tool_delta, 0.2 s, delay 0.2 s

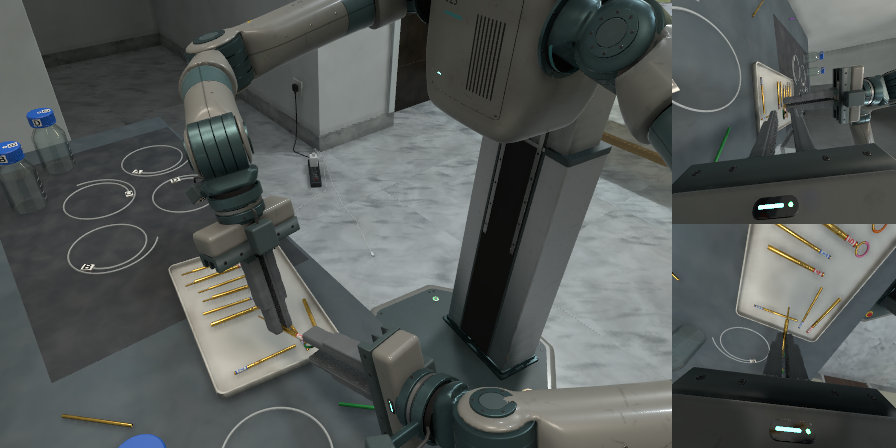R -82 543 487, 24 94 -25, 73 0 69, 6. L -23 522 424, -64 35 68, -24 -94 25, 24. Base. Camera 1425, 0 61 80, 100 0 0

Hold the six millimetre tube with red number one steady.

R544491491490516465494 L500499467 B500500500
